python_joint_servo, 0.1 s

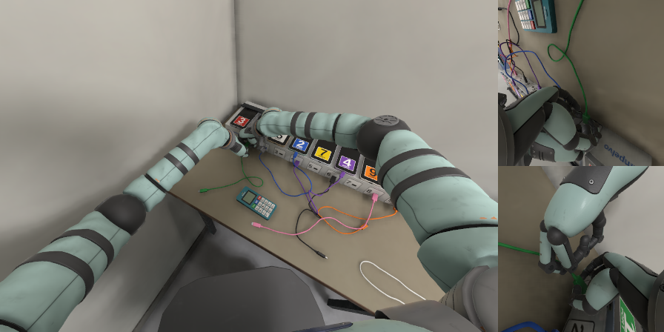R joints 80 37 -88 65 91 -34 2, 639 -90 779, 12 -10 -99, 61 79 0, 5, tips 15 27 90, 15 51 91, 5 37 53. L joints 60 11 -39 66 70 -69 -93, 617 -57 809, 80 -19 -58, 53 69 50, 18, tips 14 -18 90, 14 -61 91, 5 -36 62. Torso joints 217. Base. Head -9 46. Camera 154 -12 1328, 57 -10 -82, -15 -99 2
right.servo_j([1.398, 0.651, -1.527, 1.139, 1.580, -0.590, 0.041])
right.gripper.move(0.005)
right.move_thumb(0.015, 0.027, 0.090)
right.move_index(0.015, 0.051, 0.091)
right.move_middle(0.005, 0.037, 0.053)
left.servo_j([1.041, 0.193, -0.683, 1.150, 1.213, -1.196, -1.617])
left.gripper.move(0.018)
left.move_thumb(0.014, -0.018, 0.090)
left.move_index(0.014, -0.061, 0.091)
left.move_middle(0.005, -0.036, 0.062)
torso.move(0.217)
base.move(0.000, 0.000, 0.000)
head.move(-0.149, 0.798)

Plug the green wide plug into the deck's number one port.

right.servo_j([1.396, 0.650, -1.525, 1.135, 1.587, -0.591, 0.031])
right.gripper.move(0.000)
right.move_thumb(0.015, 0.035, 0.086)
right.move_index(0.017, 0.042, 0.087)
right.move_middle(0.005, 0.037, 0.054)
left.servo_j([1.043, 0.185, -0.685, 1.136, 1.209, -1.186, -1.624])
left.gripper.move(0.017)
left.move_thumb(0.014, -0.021, 0.090)
left.move_index(0.014, -0.058, 0.091)
